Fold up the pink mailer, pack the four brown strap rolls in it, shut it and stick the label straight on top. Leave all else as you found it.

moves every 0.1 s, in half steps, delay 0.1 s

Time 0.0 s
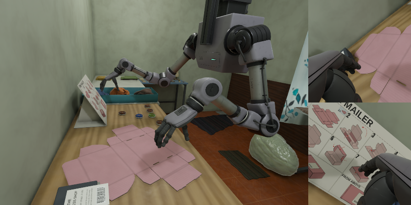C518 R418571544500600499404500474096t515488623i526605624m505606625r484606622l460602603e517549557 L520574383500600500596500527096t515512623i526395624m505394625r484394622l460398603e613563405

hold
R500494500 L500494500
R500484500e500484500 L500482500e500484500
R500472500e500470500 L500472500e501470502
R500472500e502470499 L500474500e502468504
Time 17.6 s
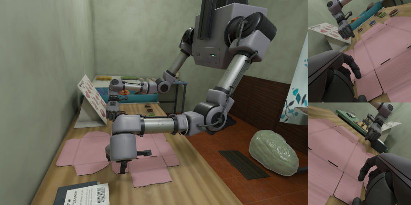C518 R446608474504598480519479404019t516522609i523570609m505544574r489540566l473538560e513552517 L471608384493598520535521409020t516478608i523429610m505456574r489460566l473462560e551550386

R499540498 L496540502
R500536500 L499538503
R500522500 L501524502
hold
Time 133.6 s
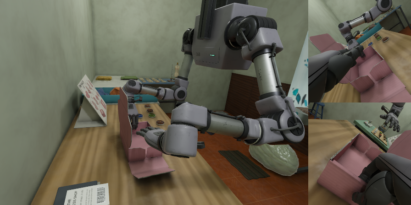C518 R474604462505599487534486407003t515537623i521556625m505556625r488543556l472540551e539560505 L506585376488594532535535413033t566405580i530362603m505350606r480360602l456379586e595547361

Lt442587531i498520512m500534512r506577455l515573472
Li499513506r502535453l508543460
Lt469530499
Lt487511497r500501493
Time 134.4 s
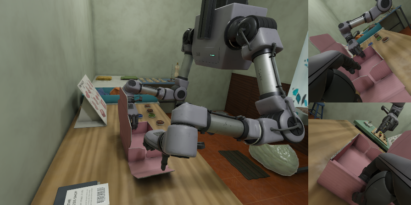C518 R474604462505599487534486407003t515537623i521555625m505556625r488543556l472541551e539560505 L506585376487594533535535413096t516508624i526397625m505395625r489460566l473463561e595547361

L502516495505500502500t500490500i499510500m500511500
L502518495505500502500t500490500i499510500m500511500
L502518495506502504500t500489500i499510500m500511500
L503516496508502503500t500494500i499511500m500511500
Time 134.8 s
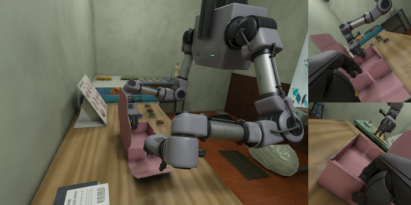C518 R474604462505599487534486407003t515537623i521555625m505556625r488543556l472541551e539560505 L507589375486592537535540415070t515494625i524409625m505409625r489460566l473463560e594547362

L502516495507500501500t500496500i499510500m500506500
L502518495505500502500t500497500i500505500m500505500
L502518495505500502500i500503500m500504500
L500516496505500502500t500497500
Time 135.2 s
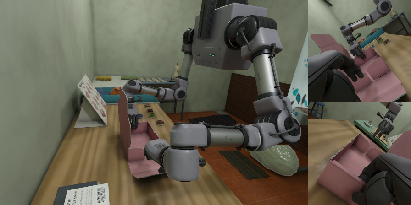C518 R474604462505599487534486407003t515537623i521555625m505556625r488543556l472541551e539560505 L507592375484590542533545417052t515487625i523421626m505419625r489460566l473463560e593548362

L500516496505500502500i500503500
L503518496505500502500t500491499i500505499m500504499r500500498l500500498
L504522498505500502500t500499500i500501500m500501500r500501500l500499500
L502540499506500504500i500498500m500499500r500500501
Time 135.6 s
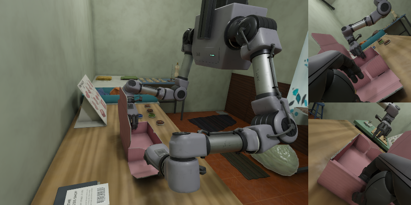C518 R474604462505599487534486407003t515537623i521555625m505556625r488543556l472541551e539560505 L507596374483587545532548419045t515483625i523424625m505423625r489460566l473463559e591548363

L499556503508500503500r500500501l500500501
L492550521505500502500
L486530540503500501500
L482510551
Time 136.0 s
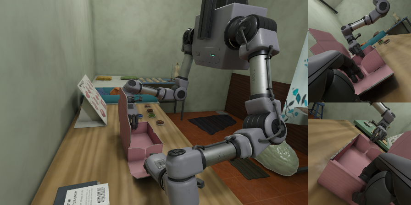C518 R474604462504599487534486407003t515537623i521555625m505556625r488543556l472541551e539560505 L506605376481585550531553421046t515484625i523422625m505422625r489460566l473462560e586551367

L482500555
L484484550495500498500
L485472543492500497500
L486464535487500495500
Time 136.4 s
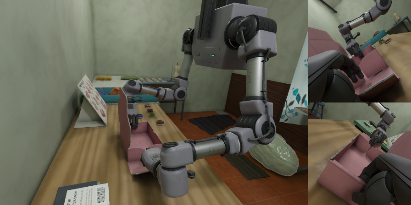C518 R474604462505599487534486407003t515537623i521555625m505556625r488543556l472541551e539560505 L502605387482586548532551420047t515485625i523422625m505422625r489460566l473462560e586555375

L487460535486500493500
L487460537486500493500
L486462540484500494500t500495499
Ri499482491m500486492 L485466543482500495500t501493499
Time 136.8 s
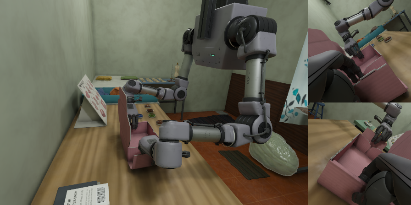C518 R474604462505599487534486407003t515537623i521555625m505555625r488543556l472541551e539560505 L500598393485591540533542416052t515489625i523422625m505422625r489460566l473462560e587557380

L487466537483500492500t501490499
L500458500489500494500t501488499
L516450455494500496500t501488499
L528450423t501490499
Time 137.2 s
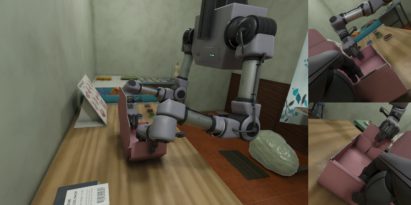C518 R474604463504599487534486407003t515537623i521555625m505555625r488543556l472541551e539560505 L498590398489595529535531412050t515487624i523422625m505422625r489460566l473462560e584559387

L530460418497500499500t500495500
L533484419
L534510418t499504501
L533528416t500506501
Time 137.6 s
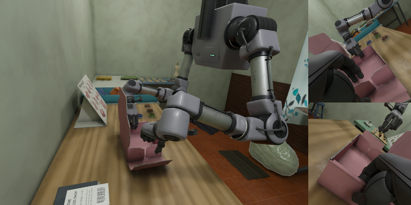C518 R474604462504599487534486407003t515537623i521555625m505555625r488543556l472541551e539560505 L504582381490596526535528411040t515478624i523422625m505422625r489460566l473462560e592551367

L532534421
L521524450t500503500
hold
L500502500
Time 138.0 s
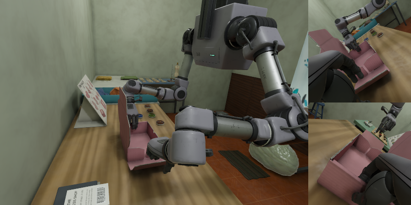C518 R474604462504599487534486407003t515537623i521555625m505555625r488543556l472541551e539560505 L510588366490596527535529411046t515483624i523422625m505422625r489460566l473462560e597543356

L500500500
L500506500
L498532496510502502500
L497562493520502506500
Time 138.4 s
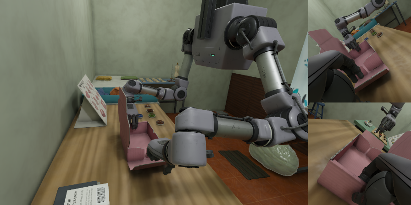C518 R474604462504599487534486407003t515537623i521555625m505555625r488543556l472541551e539560505 L510588366490596527535528411047t515484624i523422625m505422625r489460566l473462560e596543356

L496576495525502510500
L493574503527502511500
L488550526530502512500
L482528546532500512500
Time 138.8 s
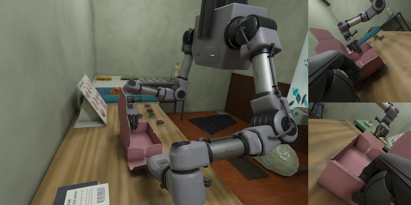C518 R474604462504599487534486407003t515537623i521555625m505555625r488543556l472541551e539560505 L509602366485589543531546417047t515484624i523422625m505422625r489460566l473462560e588547361

L479516559532498512500
Rm500487494 L478512561529500511500
L477508559527500510500
L476506562524500509500m500500501
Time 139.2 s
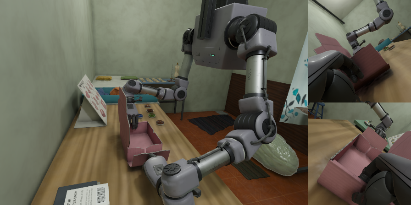C518 R474604462504599487534486407003t515537623i521555625m505555625r488543556l472541551e539560505 L504606378477575562527566430046t515484624i523422625m505422625r489460566l473462560e579551367

L479496559521500508500
L483486554519500507500
L487472544515500504500
L490462531512500503500m500498500
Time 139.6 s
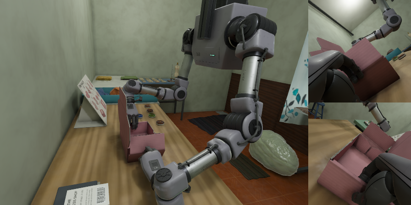C518 R474604462504599487534486407003t515537623i521555625m505555625r488543556l472541551e539560505 L499604392472560575522580444046t515484624i523422625m505424625r489460566l473462560e575554374

L490456527511500504500
L491456528508500503500
L488464536503500501500m500498500
L486474542495500498500
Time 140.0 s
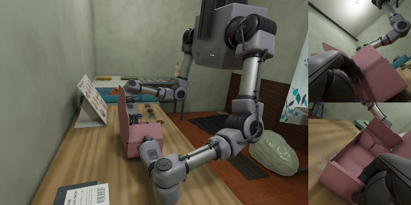C518 R474604463504599487534486407003t515536624i521554624m505555625r488543556l472541551e539560505 L497596397471555578520583449046t515484624i523423625m505423625r489460566l473462560e578555376

L485488543481500493500i500498500
L487500537471500489500
Rt505534484i499487494m500492496 L488510536465500487500i501493501
Rt504536484i499489495m500490493 L490514536463500487500i501489502m500491503
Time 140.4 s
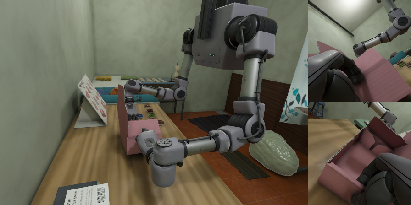C518 R474604463504599488534487407003t515532624i521551623m505551623r488543556l472541551e539560506 L495592403474565572523576439039t515484624i523430623m505429623r489460566l473462560e582557380

L491518533460500486500i501484503m500487505
L491520533465500486500i502479504m500483506
Rt505538483 L493516528476500491500i502475504m500479507
Rm500493496 Li503470504m500474507
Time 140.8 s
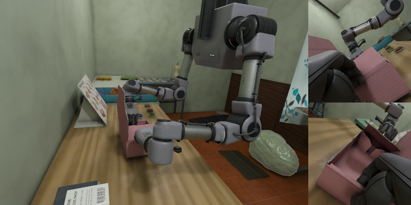C518 R473604465504599489534488407004t514529625i521548622m505548621r488543556l472541551e538560506 L494594405481583552529556422031t515484624i522438622m505437620r489460566l473462560e582559387

Rm500494496 Li503467503m500471507
L496506520i503464502m500470506
R507508490t505535484i499488494m500490494 Li501487499m500496500
Rt505533485i499486493m500488493 Li499511500m500506499
